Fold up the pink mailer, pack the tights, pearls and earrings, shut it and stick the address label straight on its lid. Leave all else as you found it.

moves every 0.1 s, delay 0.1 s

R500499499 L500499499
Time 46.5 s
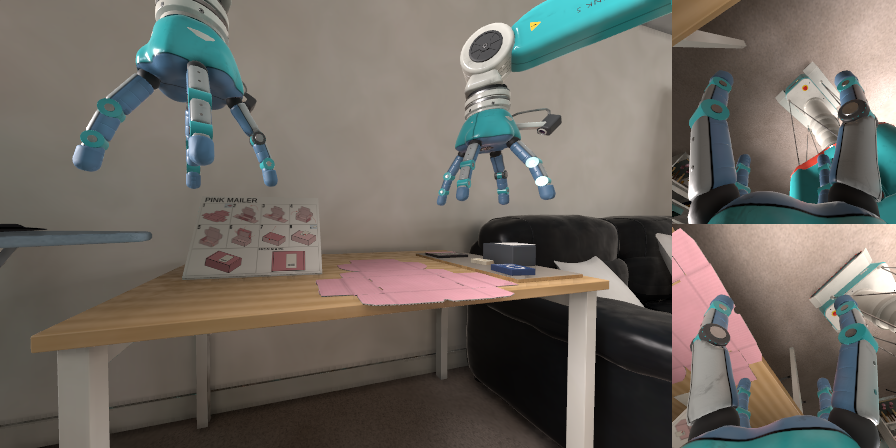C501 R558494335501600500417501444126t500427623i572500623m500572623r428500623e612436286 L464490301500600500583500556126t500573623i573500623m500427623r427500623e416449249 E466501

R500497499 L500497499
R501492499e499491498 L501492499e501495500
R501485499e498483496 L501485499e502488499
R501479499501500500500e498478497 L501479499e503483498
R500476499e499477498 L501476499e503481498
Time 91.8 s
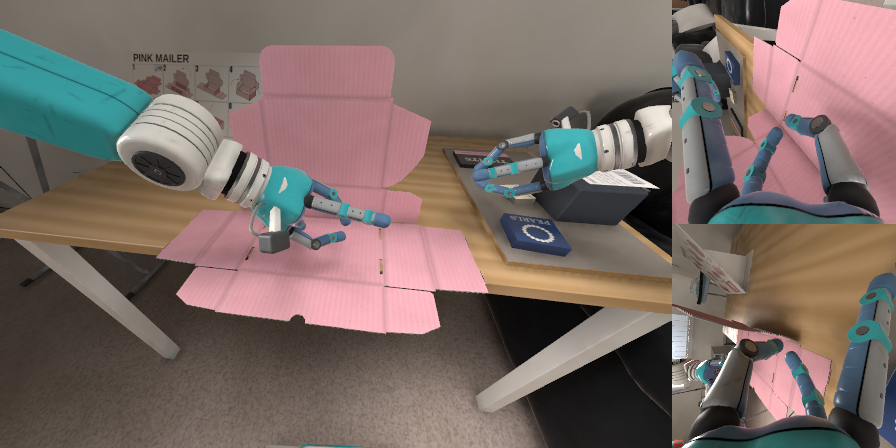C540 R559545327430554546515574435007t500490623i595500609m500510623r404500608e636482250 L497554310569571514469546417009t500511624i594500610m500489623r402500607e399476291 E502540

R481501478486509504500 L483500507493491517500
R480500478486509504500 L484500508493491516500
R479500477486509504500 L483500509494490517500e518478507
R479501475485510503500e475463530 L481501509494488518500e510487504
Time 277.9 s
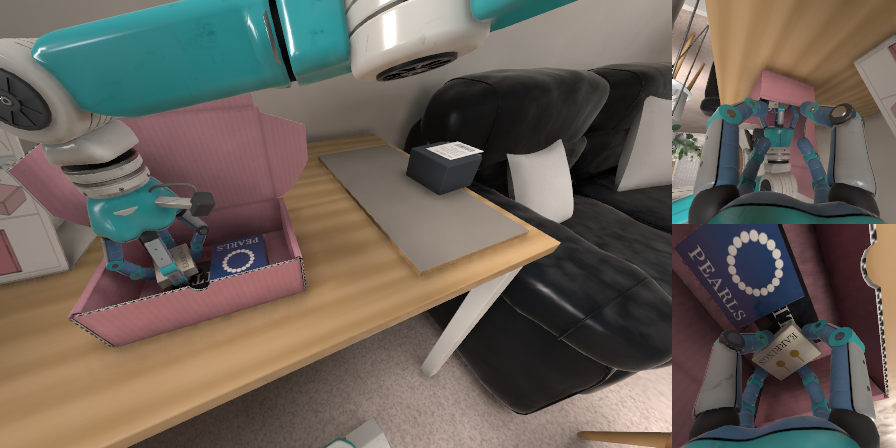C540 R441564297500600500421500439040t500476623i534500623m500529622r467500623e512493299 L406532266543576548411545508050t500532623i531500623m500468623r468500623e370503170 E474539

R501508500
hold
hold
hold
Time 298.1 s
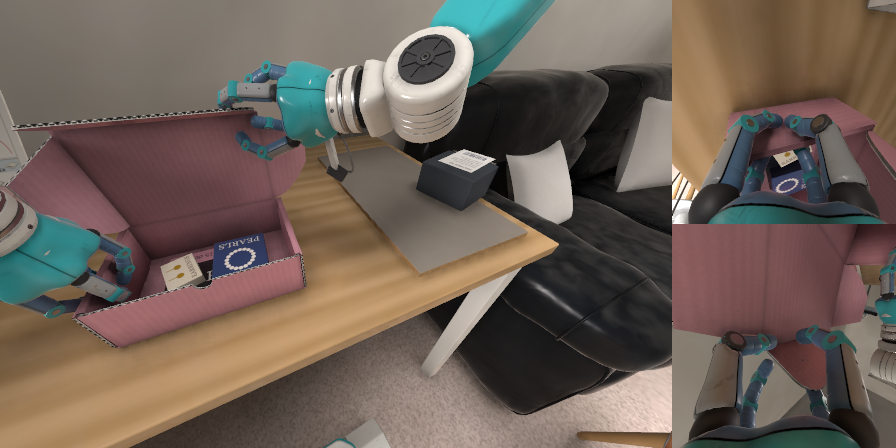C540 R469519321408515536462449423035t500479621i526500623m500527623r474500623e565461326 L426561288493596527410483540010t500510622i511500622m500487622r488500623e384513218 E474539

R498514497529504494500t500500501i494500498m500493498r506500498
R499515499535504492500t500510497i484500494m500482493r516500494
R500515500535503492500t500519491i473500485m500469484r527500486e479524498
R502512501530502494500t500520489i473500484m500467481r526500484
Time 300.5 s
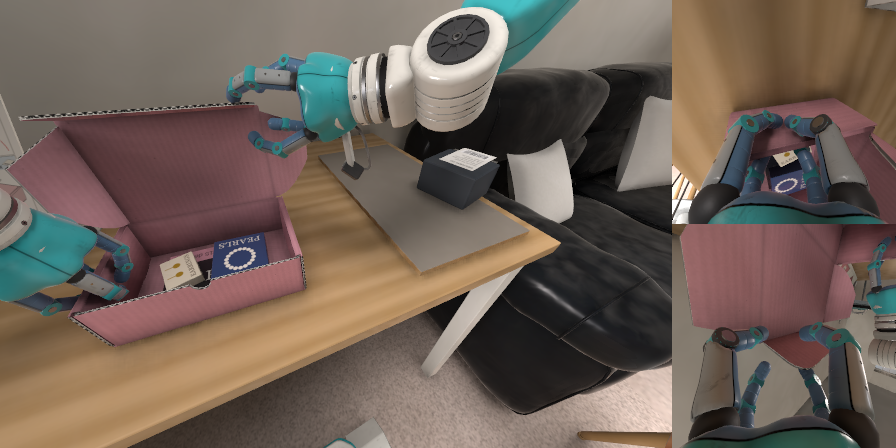C540 R479516320407519531464436432051t500469623i531500623m500533623r468500623e583457323 L426560288494596527411483541010t500510622i511500622m500487622r487500623e383512218 E474539

R546505507499494498500m500499500
R545516517499489495500m500499500
R533521521499486493500e531499485
R517519520499485492500e506497496
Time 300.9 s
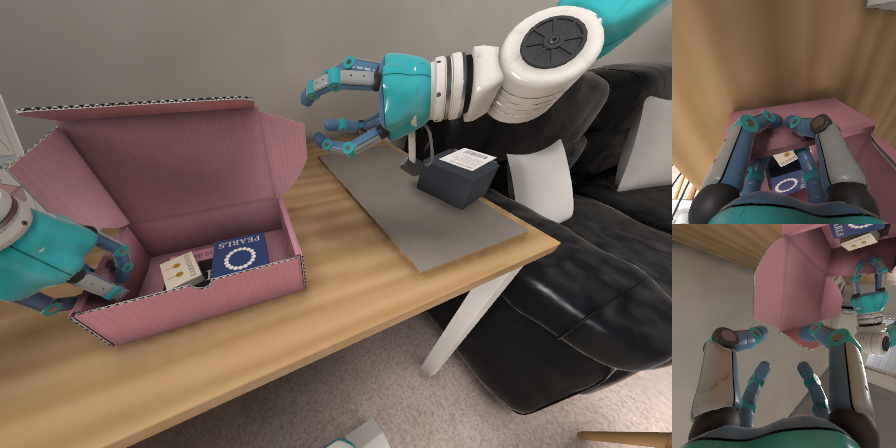C540 R498520324405524521468437429050t500469623i531500623m500532623r468500623e602456315 L426560288494596527411482541010t500510622i511500622m500487622r487500623e383512218 E474539

R508518519499484491500e490494504
R506519519499484491500e479491509
R497524522498480490500e454489518
R485530526498475488500e433498523
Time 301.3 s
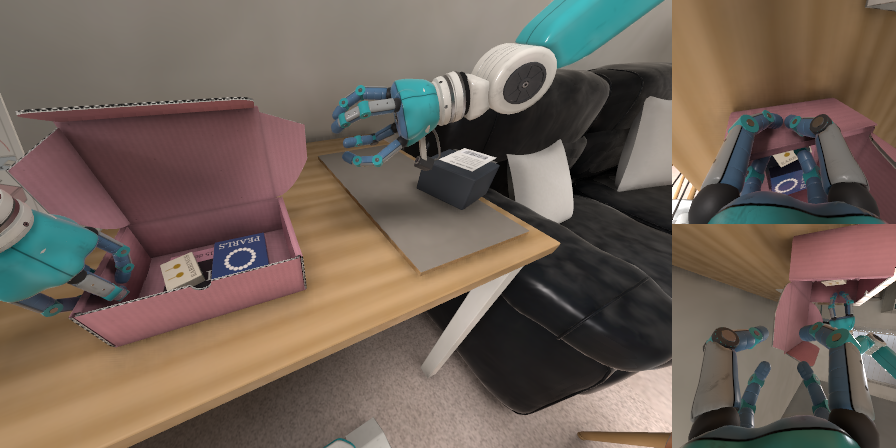C540 R502530332407537498478440423050t500469623i531500623m500532623r468500623e592453320 L426560288494596527411482541010t500510622i511500622m500487622r487500623e383512218 E474539

R473533519498475488500e432516520
R463534503498480491500e448532513
R470526486498489494500e475531506 Le501501500
R491512473499498497500e506512500
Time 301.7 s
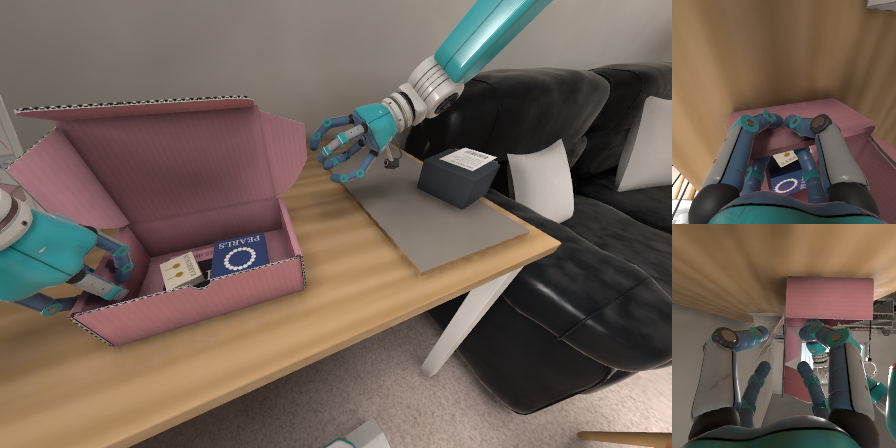C540 R490545335419549467495439421050t500469623i531500623m500532623r468500623e571462325 L426560288494596527411483541010t500510622i511500622m500487622r487500623e383512218 E474539

R506501468500505499500
R508498467500509500500
R503498470500510500500
R498498474501510499500
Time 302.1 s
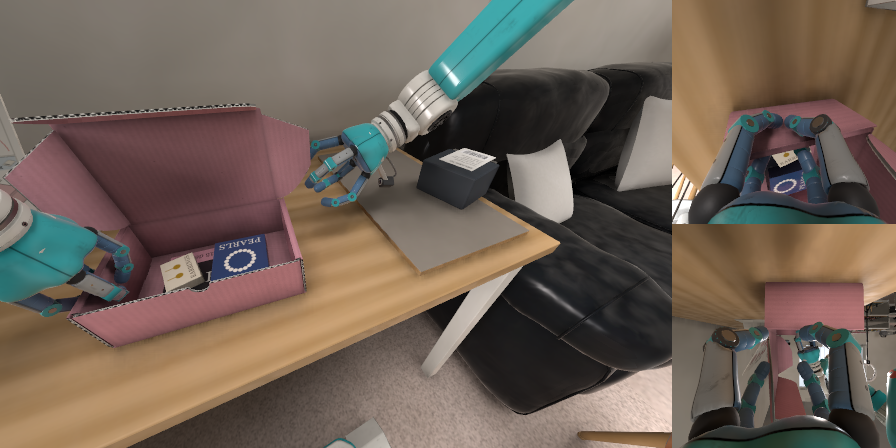C540 R490547323418550474488439422050t500469623i531500623m500532623r468500623e582464324 L426560288494596527411482542010t500510622i511500622m500487622r487500623e383513218 E474539

R493497477501511499500
R487494479500511499500r502500500
R482493482500511499500
R478493486500511499500
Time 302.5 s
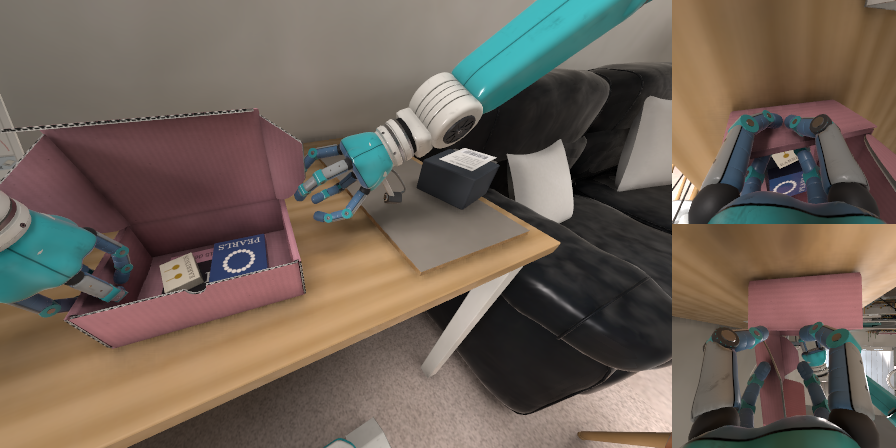C540 R486545315415552488473440425050t500469623i531500623m500532623r468500623e592477320 L426560288494596527411482542010t500510622i511500622m500487622r487500623e383513218 E474539

R476493490500511500500
R473493494500512500500
R473494498500512500500r499500500
R475496501501511500500
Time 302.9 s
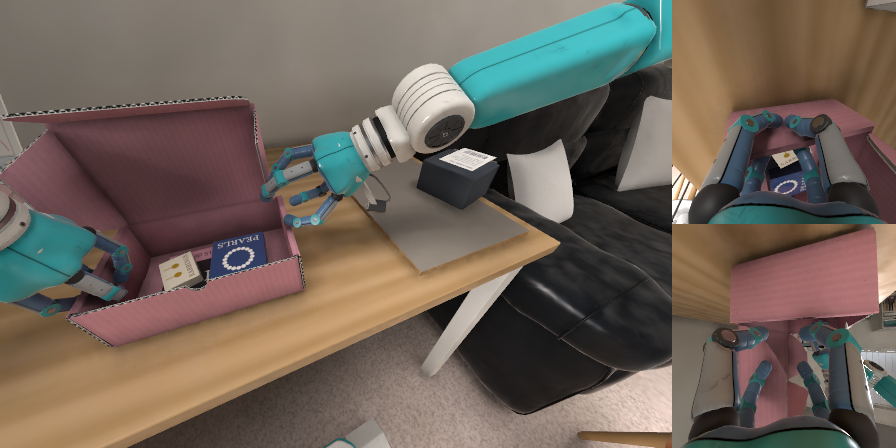C540 R476543313415553504459440431050t500469623i531500623m500532623r471500623e591496316 L426560288494596527411483541010t500510622i511500622m500487622r488500623e383513218 E474539

R481498502501508500500r497500500
R490499501500504500500
R507499499500498501500r496500501
R528501495500490501500
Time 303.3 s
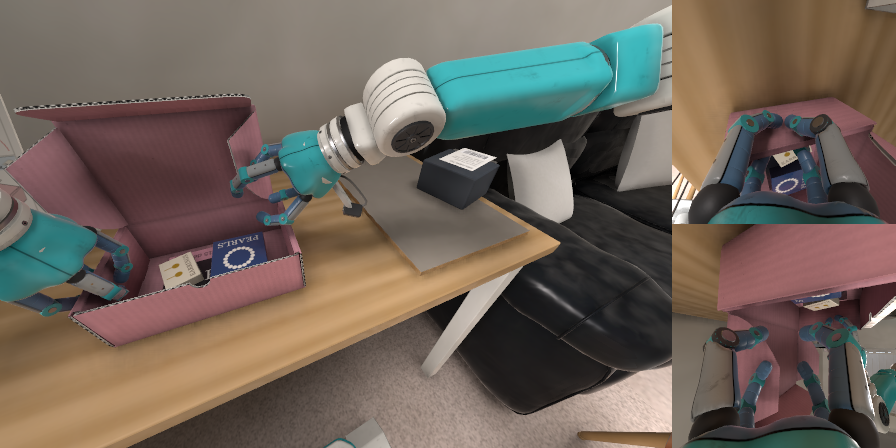C540 R471542314416553512453440435050t500469623i531500623m500532623r470500622e588501314 L426560288494596527410483541010t500510622i511500622m500487622r488500623e384513218 E474539

R537502498500486501500 Li465500468
R530502508500487501500r498500501
R522503516499489501500
R519503520500491501500r501500500
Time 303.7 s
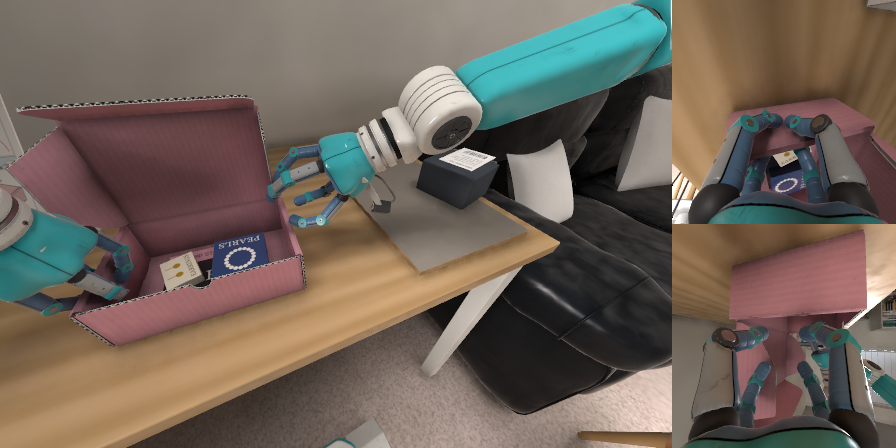C540 R483544315414552496467440427050t500469623i531500623m500532623r467500623e594481319 L426560288494596527410483541010t500510622i511500622m500487622r488500623e383513218 E474539

R517501518500493501500
R511499509500495500500
R504499502500498499500
hold
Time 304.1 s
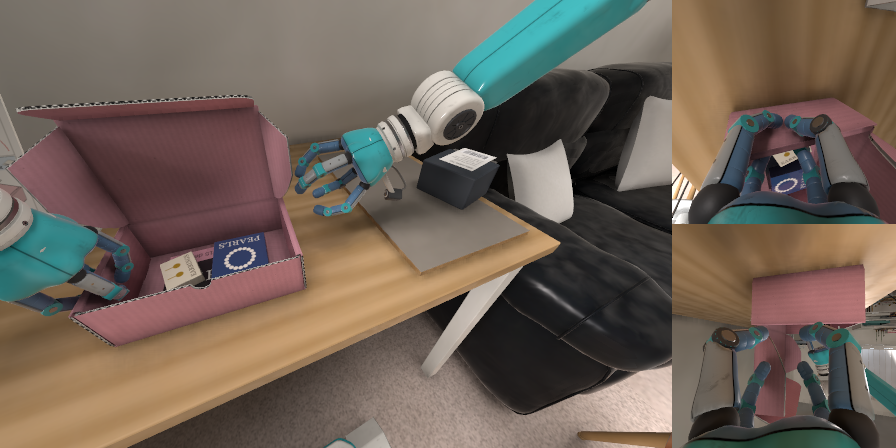C540 R489545320415551488475439425050t500469623i531500623m500532623r468500623e589468322 L426560288494596527410483541010t500510622i511500622m500487622r488500623e384513218 E474539

hold
E506499
E527495
E558490
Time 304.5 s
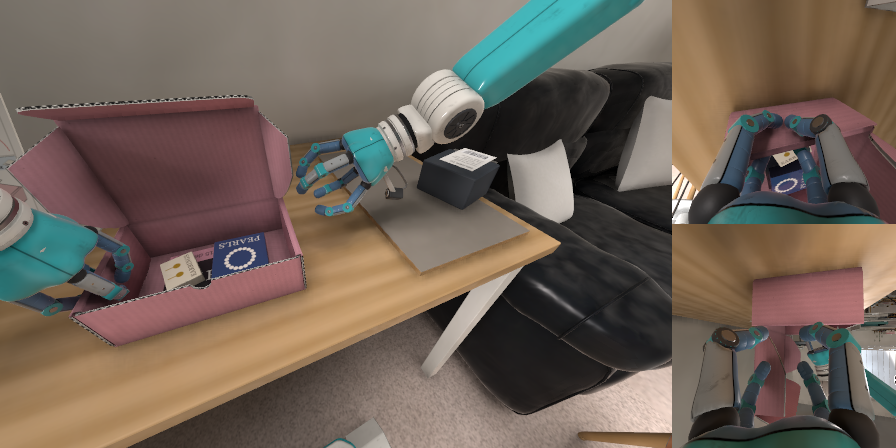C540 R490545320415551489473439425050t500469623i531500623m500532623r468500623e590468321 L427560289494596527411483542010t500510622i511500622m500487622r488500623e383513220 E474539

E590485
E608482
E608482
E587485
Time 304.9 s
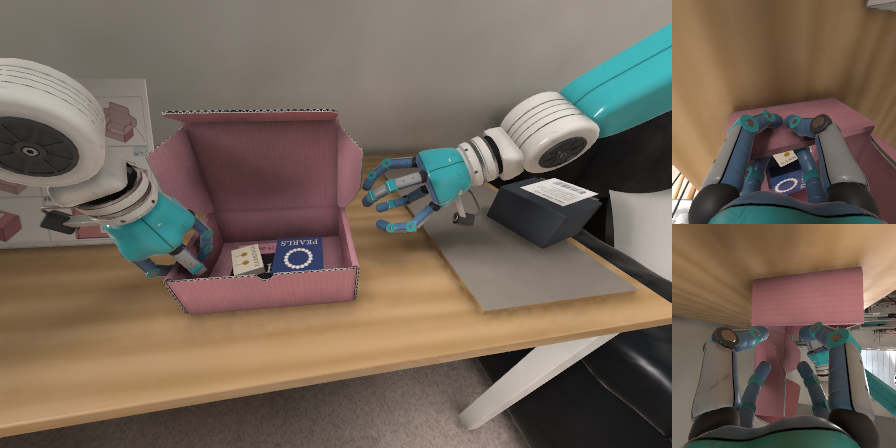C536 R525547316417551520448439440050t500469623i531500623m500532623r468500623e619470280 L456562310504596528432483571010t500510622i511500622m500487622r488500623e390514261 E496536

E554491
hold
hold
hold
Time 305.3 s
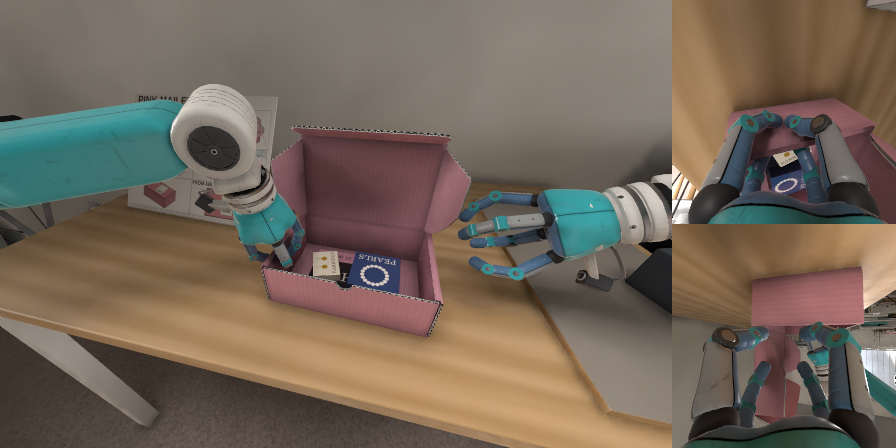C534 R547548306424551540435439454050t500469623i531500623m500532623r468500623e629471250 L477563317511596526451483586010t500510622i511500622m500487622r488500623e402515286 E510533

hold
hold
hold
Lt500482488i472500479m500526482r528500480
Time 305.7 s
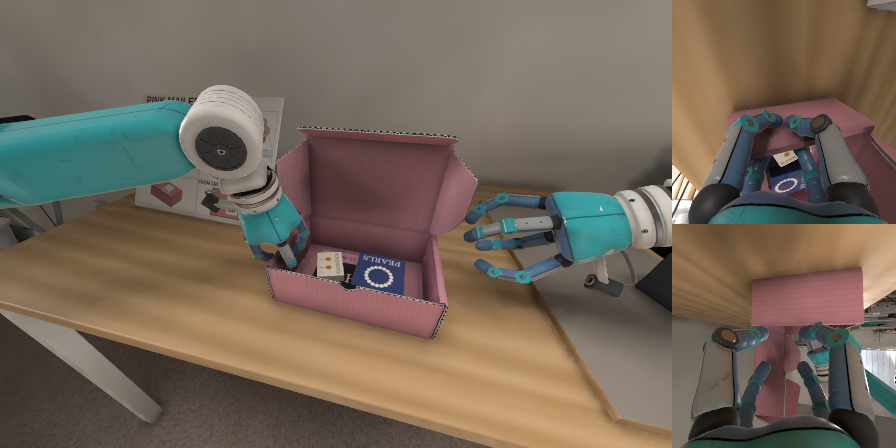C534 R547548306424551540435439454050t500469623i531500623m500532623r468500623e629471249 L478563317511596526452483586010t500510622i511500622m500487622r488500623e402515286 E510533

Lt500494497i491500495m500509496r509500495
Lt500501500i501500500m500499500r499500500
Lt500502500i503500500m500498500r498500500
Lt500503500i503500500m500497500r498500500
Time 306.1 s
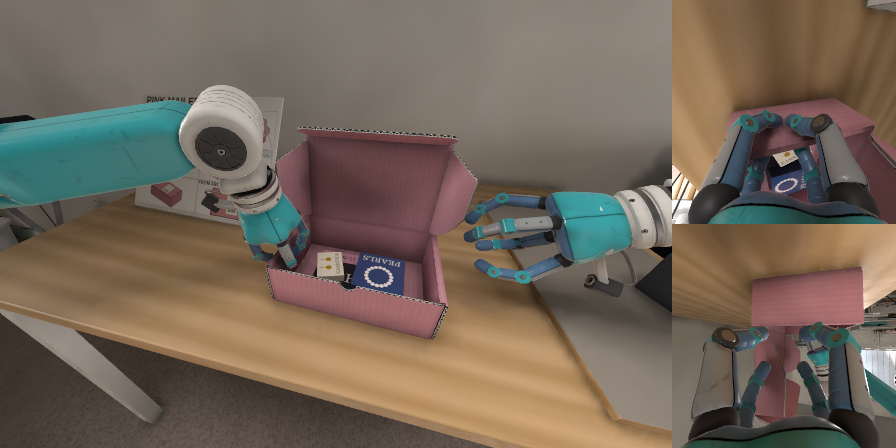C534 R547548306424551540435439454050t500469623i531500623m500532623r468500623e629471249 L478563317511596526452483586014t500513623i513500623m500485623r485500624e402515286 E510533

Lt500504500i504500500m500496500r497500500
Lt500514499i514500500m500487499r487500499
Lt500516499i514500500m500485499r485500499
Lt500510500i510500500m500491500r490500499
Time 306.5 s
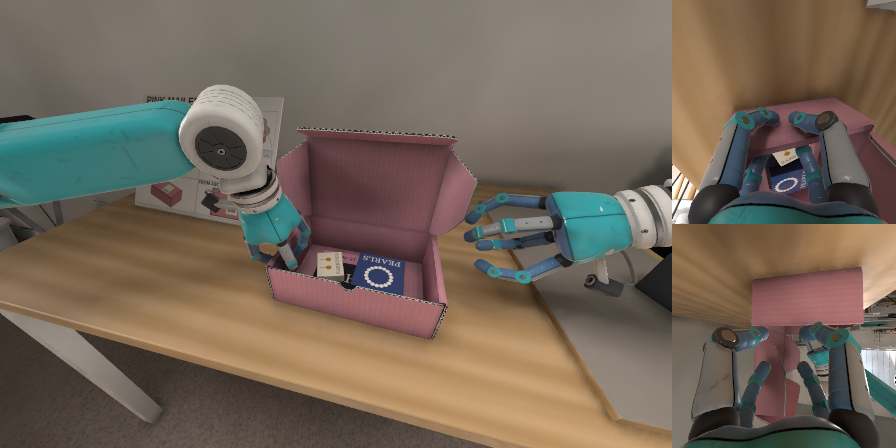C534 R547548306424551540435439454050t500469623i531500623m500532623r468500623e629471249 L478563317511596526452483586031t500522623i521500623m500478623r478500623e402515286 E510533

Lt500503500r496500500
Lt500499501m500501501
hold
Lm500501500r501500500
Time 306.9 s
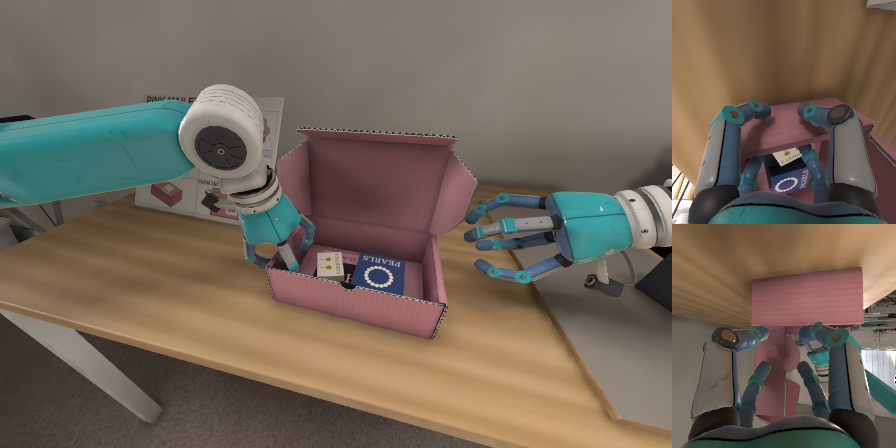C534 R547548306424551540435439454050t500469623i531500623m500532623r468500623e629471249 L478563317511596526452483586043t500528623i528500623m500472623r471500623e402515286 E510533

hold
hold
R504494496t500494500i506500500m500505500r495500500 L500488498t500505500i505500500m500495500r495500500
R508489493t500486500i514500500m500513500r487500500 L499477497t500514500i513500500m500486500r487500500
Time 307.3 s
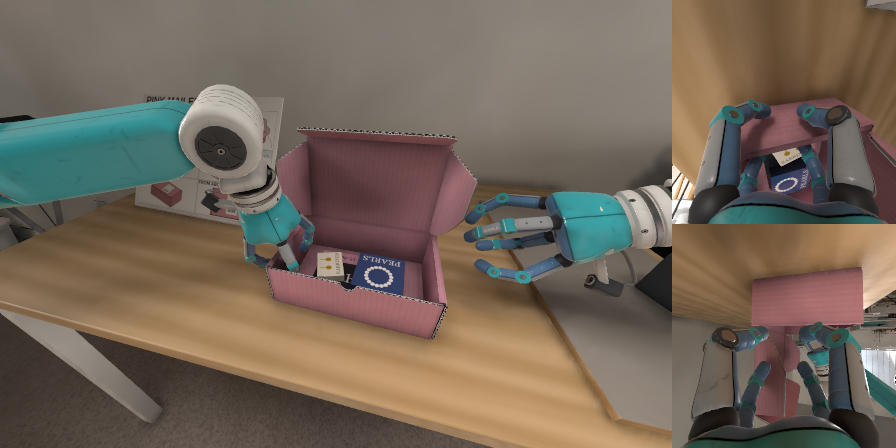C534 R547548306424551540435439454050t500469623i531500623m500532623r468500623e630470248 L478563317511596526452483586042t500528623i528500623m500472623r472500623e402515287 E510533

R511486492499500501500t500479500i522500500m500521500r479500500 L497472496499499498500t500521500i521500500m500479500r479500500
R511486493498501502500t500477500i525500500m500524500r476500500 L495474494497498495500t500525500i526500500m500474500r474500500
R510486493496501502500i518500500 L490476494495496492500t500520500i522500500m500478500r478500500
R511486493494501503500r490500499 L486479493493494489500
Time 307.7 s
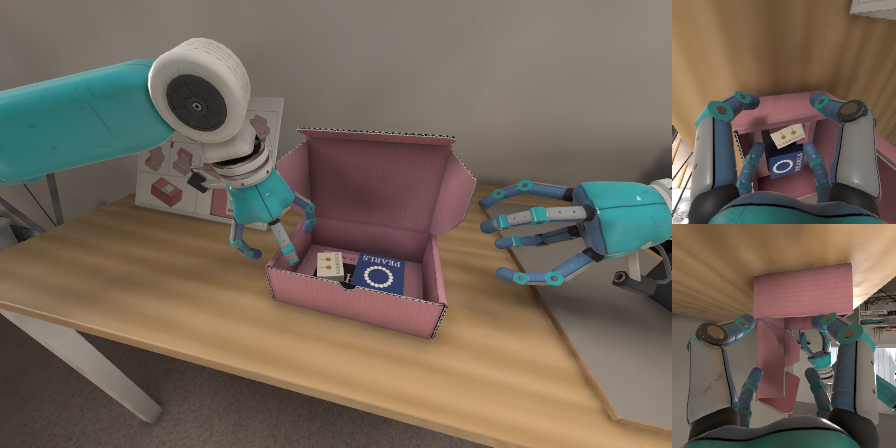C534 R552543303424551540435437456096t500445623i555500624m500554624r446500624e631463245 L477551316515596523449487585090t500553624i551500624m500449624r449500624e398511287 E510533

R510485494494501503500t500497500 L481482495492494488500t500505499
R509485496494502503500 L478485497492494488500
R507484498493502503500m500501500 L476487498492494488500
R506483500493501503500 L476488498491494488500
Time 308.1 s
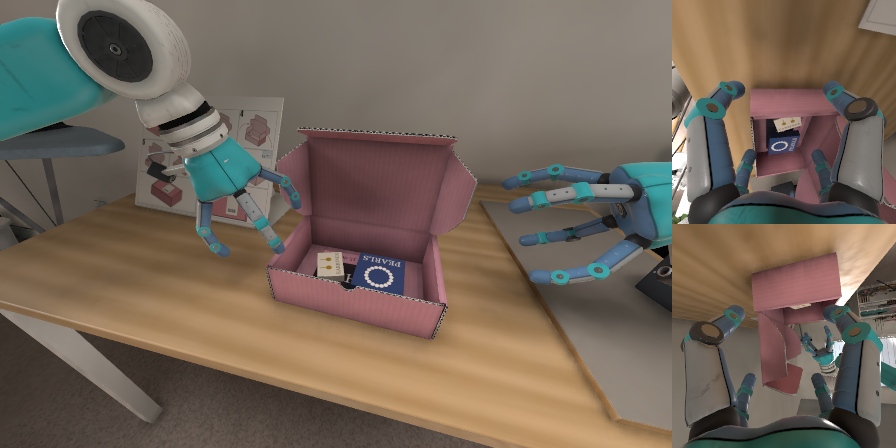C534 R556537301422552536437431464107t500439623i560500624m500560623r440500623e630453245 L469545314530594514441507580108t500560623i560500623m500440624r440500623e385510280 E510533

R504482502494501503500 L476488499491494489500
R503482504493501503500e496486500 L477487502490494489500
R502482506493501503500e497488499 L481484505490495489500
R501482507494501503500e496488500 L486481510490495490500
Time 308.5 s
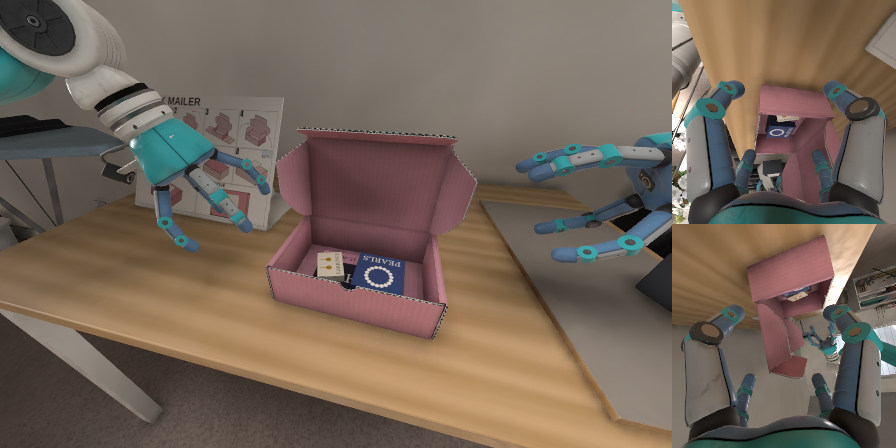C534 R558530302421552532440425473108t500439623i560500624m500560623r439500623e628446245 L459539314545589504437528572108t500561623i560500623m500439623r440500623e375507273 E510533

R500483507493502502500e496491501 L494480514489495490500
R500483507493502503500e496491501 L500479516489495490500
R501483507494501503500e497492500 L503480516489495490500
R501483507493501503500e497493500 L504480517489495490500
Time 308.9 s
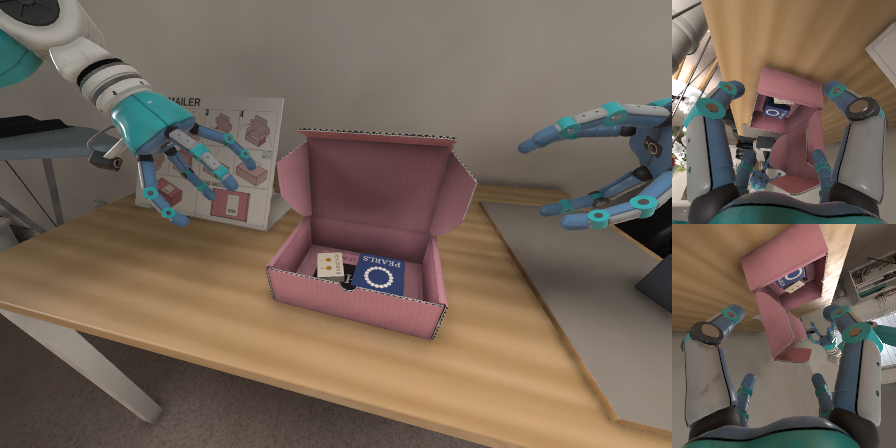C534 R559524306419552528442420482108t500439623i560500624m500560623r439500623e626442245 L457531320558581495438549561108t500561623i561500623m500439623r440500623e377506275 E510533

R500482507493501502500e497493500 L504481517488496491500
R500483507493501502500e497494501 L504481517488496491500
R497484508494501502500e497496502 L504480517488496491500
R494487508494501502500e496498504 L504481517488497492500
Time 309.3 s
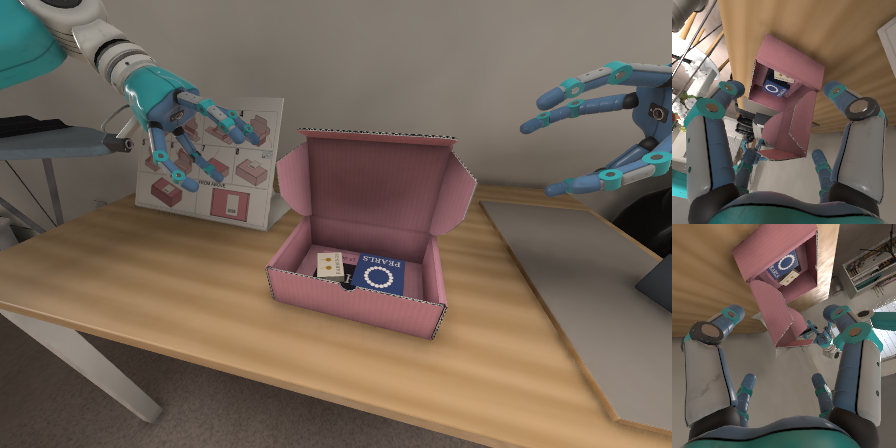C534 R559517309418552524444417492108t500439623i560500624m500560623r439500623e625440245 L459523328570570485442567547108t500561623i561500623m500440623r440500623e382506280 E510533

R490493507493502502500e495502508 L505481517487497492500
R486498507493502502500e495505510 L506482517487497492500
R485503505494501502500 L510486514488498493500
R486506504495501502500 L516491510490498494500
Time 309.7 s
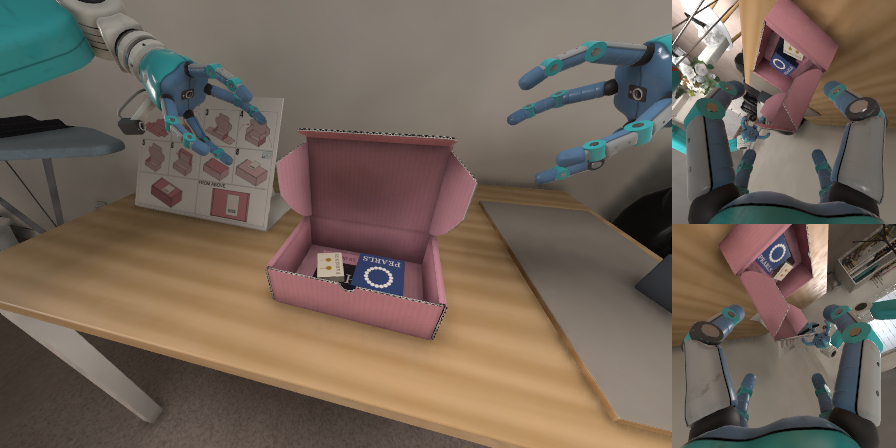C534 R554515312417552521447415501108t500439623i560500624m500560623r439500623e623441249 L462515335578558476449581530108t500561623i561500623m500440623r440500623e390504287 E510533

R486508503497501501500 L520499503494499497500
R485508502499500500500 L522507497
R485507502 L521511493
R486508502 L520513492
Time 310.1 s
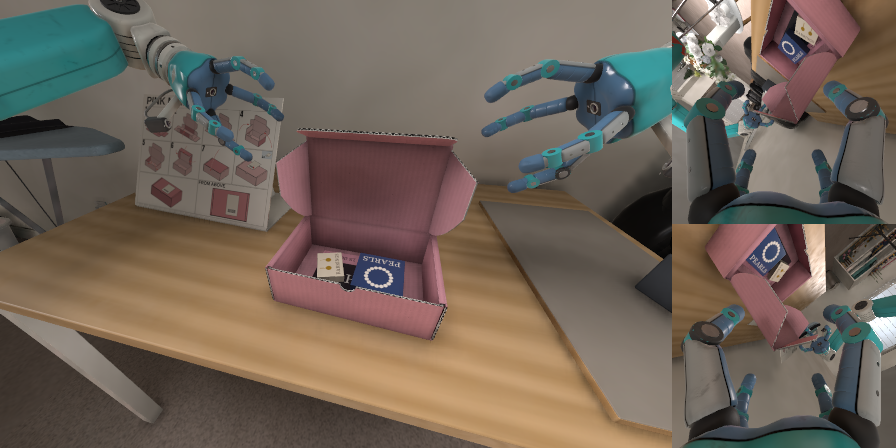C534 R547519314417552519448415505108t500439623i560500624m500560623r439500623e620444254 L471516336580553472452585523108t500561623i561500623m500440623r440500623e395506289 E510533

R486508503 L521513492
R487507503 L520511492
R492504501 L512506494
L504501498
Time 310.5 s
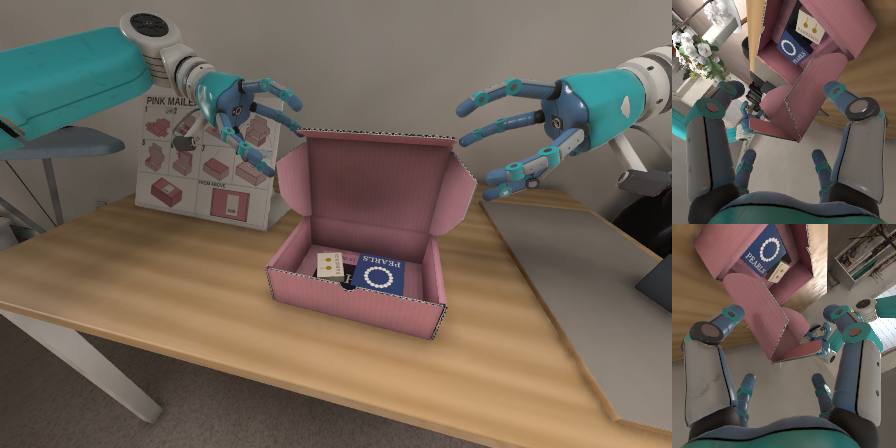C534 R542523315417552519448415505108t500439623i560500624m500560623r439500623e618447258 L479522333580553472452585523108t500561623i561500623m500440623r440500623e398510288 E510533

L500499499
hold
hold
hold
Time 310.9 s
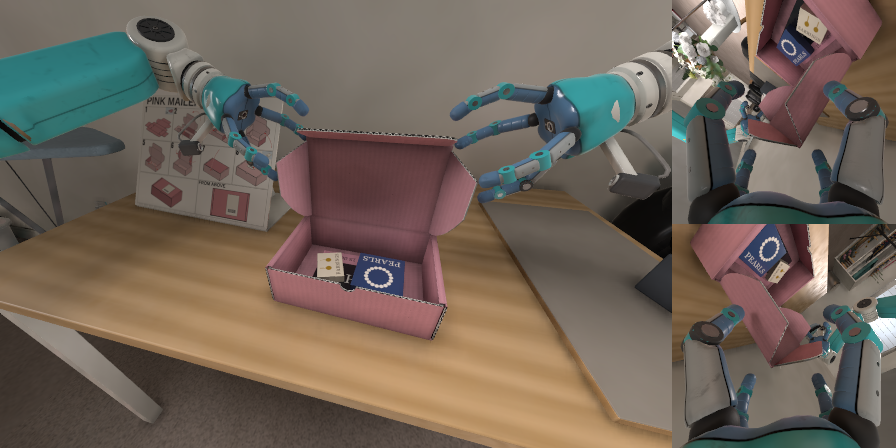C534 R542523315417552519448415505108t500439623i560500624m500560623r439500623e618447258 L480522333580553472452585523108t500561623i561500623m500440623r440500623e399510288 E510533

hold
L499499499
hold
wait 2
R493502500t500505500i496500500m500496500r505500500 L506502498t500495500i495500500m500504500r505500500
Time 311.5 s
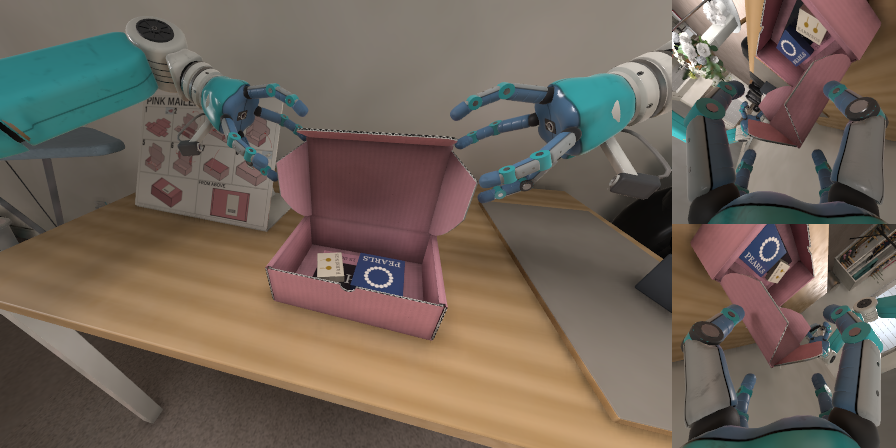C534 R542523315417552519448415505108t500439623i560500624m500560623r439500623e618447258 L479522333580553472452585523108t500561623i561500623m500440623r440500623e398510288 E510533

R487505502 L512505497500500499500
R486505502498501502500i496500500m500496500 L512504496497499498500m500504500
R488502500496502505500t500502501i495500501m500495501r506500501 L509502494494498498500t500497501i495500501m500505501r505500501
R490500498497502506500t500513500i480500500m500480500r521500500 L508500492494498497500t500487501i480500500m500520500r520500500
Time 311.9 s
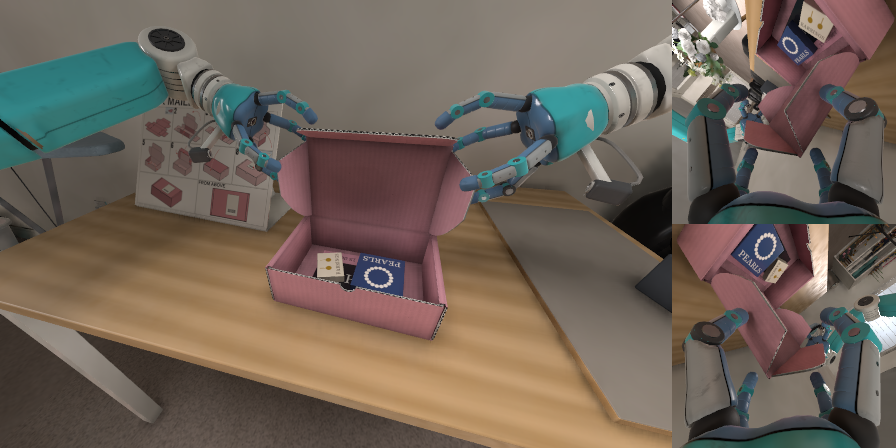C534 R536525316415550519451413508098t500444623i556500624m500556623r445500623e616450260 L484524331582550471454587518099t500556623i555500623m500444624r445500623e401512288 E510533

R492500496498500506500t500501500i499500500m500499500r502500500 L507500492496500496500t500499500i497500500m500502500r503500500
R492500496499498506500t500507499i489500499m500489499r510500499 L505500493497501495500t500492500i488500499m500512499r512500499
R493501495501497506500t500497499i506500499m500506499r492500499 L503501492498503495500t500503499i507500499m500494499r492500499
R494504490503495504500 L499504489500505495500t500503499m500495499r494500499
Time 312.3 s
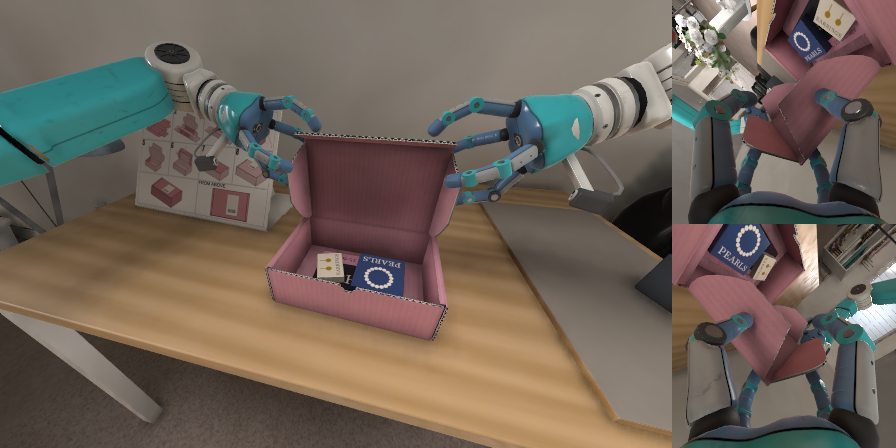C534 R533525314411542517459409509082t500450623i546500624m500546623r455500623e617456261 L486525328584543468460590515082t500549623i545500623m500455624r454500623e402516286 E510533

R496507485505494502500r494500500 L496506485502507495500i507500500r492500500
R496509482509493500500i503500500m500503500 L494508483507507494500m500497500r497500500
R497511481512493499500t500501500i501500500m500501500 L494510483511507494500t500499500r500500501
R497512481515493498500 L493512482514507494500r502500500
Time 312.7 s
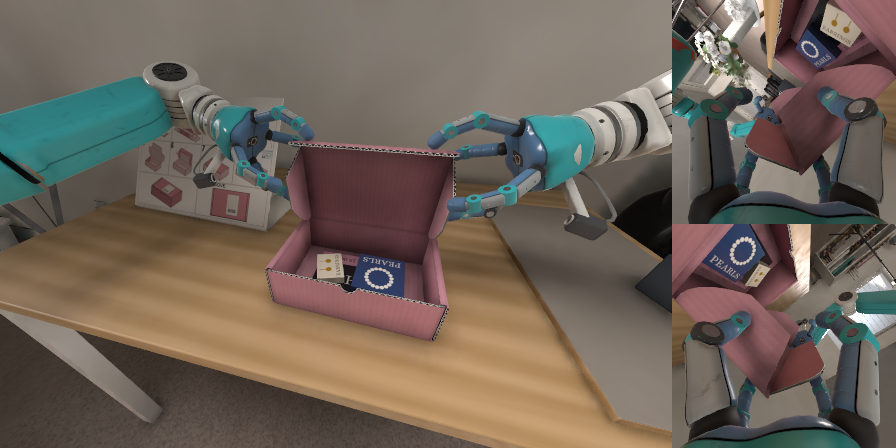C534 R531529308409540513459409493091t500447623i552500623m500552623r448500623e620461259 L484529322584539463469591527092t500553623i551500623m500448623r446500623e400520282 E510533

R497514482517493497500i499500500m500499500r501500500 L493514482516506494500m500501500r503500500
R497516482518494496500t500501501 L493516483518506494500t500498501i498500500r502500500
R497517483518494496500r502500500 L494517485518505494500t500493501i491500500m500509500r509500501
R497517485518495495500t500501501 L496516486517504495500t500488500i484500499m500516499r516500500e489510483
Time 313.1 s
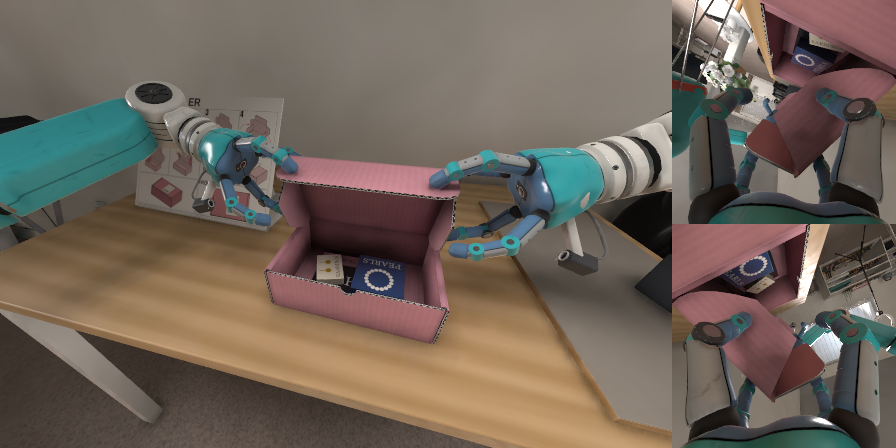C534 R530536300410540515457416466090t500449623i551500623m500552623r448500623e624469256 L481536315585541466481583552088t500550623i549500623m500449623r447500623e396526274 E510533

R497516488516498493500t500499500i501500500m500500501r501500500 L497515488517502497500t500487499i483500498m500518498r519500499
R496513490514500492500m500501500 L497514489516500499500t500494499i493500499m500510499r512500499
R497511491512502490500t500496500i503500500m500503500r497500500 L498512491515498502500t500503500i505500501m500498500r503500500
R499509493510504487500i503500500 L497510494515496506500t500514501i518500502m500486501r491500500
